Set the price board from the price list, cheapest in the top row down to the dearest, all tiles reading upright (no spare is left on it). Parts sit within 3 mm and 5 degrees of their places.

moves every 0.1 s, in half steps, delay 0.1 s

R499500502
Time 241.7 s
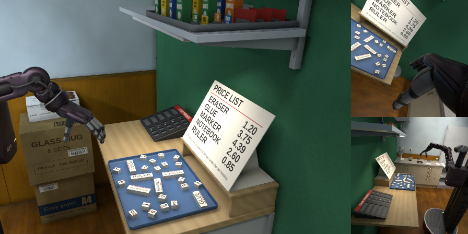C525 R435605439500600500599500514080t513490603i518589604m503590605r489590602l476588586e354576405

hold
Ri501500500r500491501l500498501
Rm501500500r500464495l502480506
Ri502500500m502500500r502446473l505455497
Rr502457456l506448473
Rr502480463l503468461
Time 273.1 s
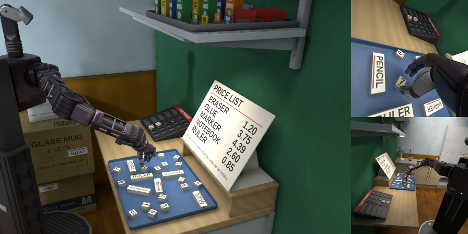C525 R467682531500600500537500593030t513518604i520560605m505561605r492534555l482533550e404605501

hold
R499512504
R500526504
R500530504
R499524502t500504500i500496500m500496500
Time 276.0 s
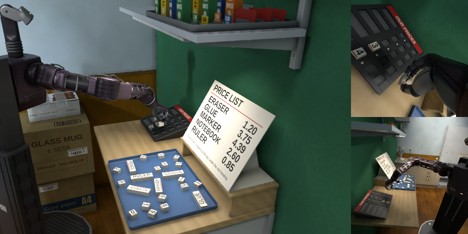C525 R481667603506599491586500552021t512522604i520556605m505557605r491535547l482535543e433600533

R487534585501532481500e522548588
R494540549501520487500
R500532522500510494500
hold
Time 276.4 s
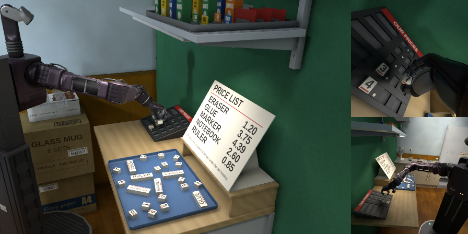C525 R479673619515598489593489534021t512522604i520556605m505557605r491535547l482535543e438610550

hold
hold
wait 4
R497500497
hold
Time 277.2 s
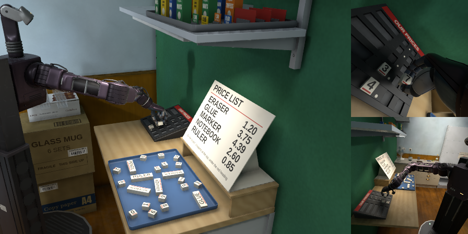C525 R480674619515598490593489534021t512522604i520556605m505557605r491535547l482535543e438611552

Rt502512497r500501499
hold
hold
R499510502503502499500
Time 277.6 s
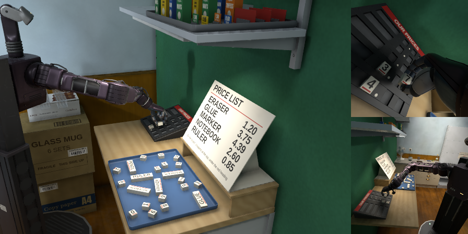C525 R479674618515598489593489534021t513522604i520556605m505556605r491536547l482535543e438611551

R499520502503502497500
R501524503
R501520503
R501516503
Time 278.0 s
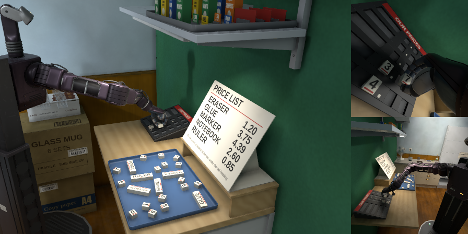C525 R480678619516598491594487533021t513522604i520556605m505556605r491536547l482535543e438613552

R501512503
R502506505505500498500
R502502505510500495500
R500502500523496491500
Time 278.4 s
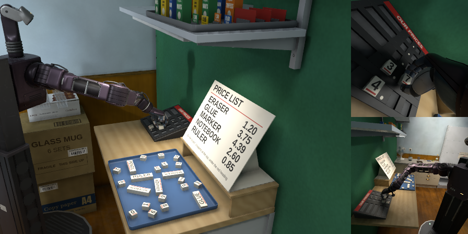C525 R481680619517598493594486533021t513522604i520556605m505556605r491536547l482535543e438614553

R497506492532494489500
R497508492525494490500
R498506495
R498504499503500499500
